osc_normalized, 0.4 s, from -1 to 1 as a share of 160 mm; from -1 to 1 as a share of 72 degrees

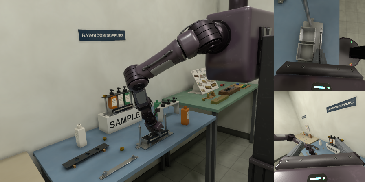R 396 -237 585, 56 83 -7, 82 -56 -12, 110. L 463 77 46, 3 -51 -86, -100 -6 0, 1. Base. Camera -298 832 589, 77 -60 -22, -63 -78 -7

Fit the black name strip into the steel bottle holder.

[0.000, 0.000, 0.000, 0.000, 0.000, 0.000, -1.00, -0.009, -0.043, -0.009, -0.008, 0.003, 0.002, 1.00, 0.000, 0.000, 0.000]
